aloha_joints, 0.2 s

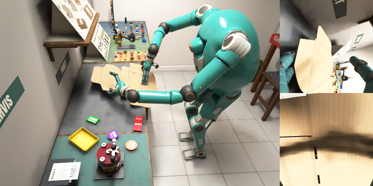R joints 67 42 -68 104 45 -81 -15, 482 -105 0, 30 -1 -95, -1 100 -2, 126, tips 0 -102 126, 12 102 129, -12 101 129. L joints 50 18 0 57 96 -47 76, 700 107 108, 63 -77 -13, -21 -33 92, 100, tips 0 59 145, 12 -58 146, -12 -58 147. Torso joints 454. Base. Camera 550 1109 838, -3 -77 -63, -100 4 0
[0.871, 0.316, 0.002, 0.993, 1.676, -0.821, 1.334, 0.79, 0.000, 0.059, 0.145, 0.012, -0.058, 0.146, -0.012, -0.058, 0.147, 1.170, 0.737, -1.187, 1.816, 0.789, -1.417, -0.261, 1.00, 0.000, -0.102, 0.126, 0.012, 0.102, 0.129, -0.012, 0.101, 0.129, 0.454, 0.000, 0.000, 0.000]

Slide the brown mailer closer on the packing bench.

[0.872, 0.316, 0.002, 0.992, 1.677, -0.821, 1.334, 0.79, 0.000, 0.058, 0.145, 0.012, -0.058, 0.146, -0.012, -0.058, 0.146, 1.184, 0.735, -1.191, 1.827, 0.779, -1.451, -0.244, 1.00, 0.000, -0.101, 0.126, 0.012, 0.101, 0.130, -0.012, 0.101, 0.129, 0.454, 0.000, 0.000, 0.000]
